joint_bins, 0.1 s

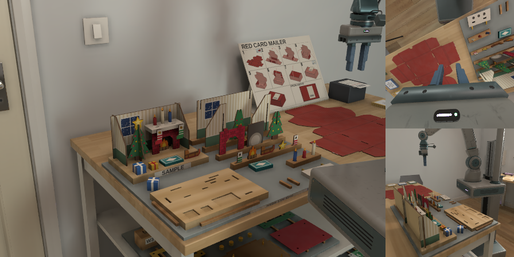R joints 6 10 -7 113 1 57 -14, 467 -91 278, 0 0 -100, 1 100 0, 30. Torso joints 540. Camera -577 710 549, 90 -26 -36, -27 -96 1

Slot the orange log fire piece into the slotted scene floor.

124 128 129 131 128 125 143 38 128
